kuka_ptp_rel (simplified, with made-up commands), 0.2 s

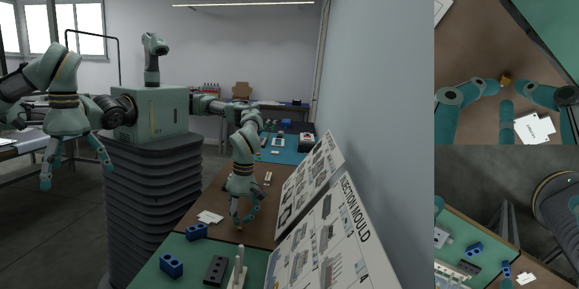R joints 155 86 -126 115 -136 150 30, 313 -478 241, 0 0 -100, -49 87 0, 142, tips 0 -82 147, 71 41 147, -71 41 147. L joints 91 -8 -100 56 -114 99 -47, 548 -104 45, -1 0 -100, 16 -99 0, 20, tips 0 19 146, 15 -9 146, -16 -9 146. Torso joints 316. Base. Camera 958 -755 485, -59 76 -26, 78 62 4

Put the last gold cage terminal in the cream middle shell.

L: PTP_REL {A1 -1.24, A2 -0.15, A3 -0.39, A4 -0.53, A5 -0.35, A6 -1.03, A7 0.39}
L: GRIP(25.3)
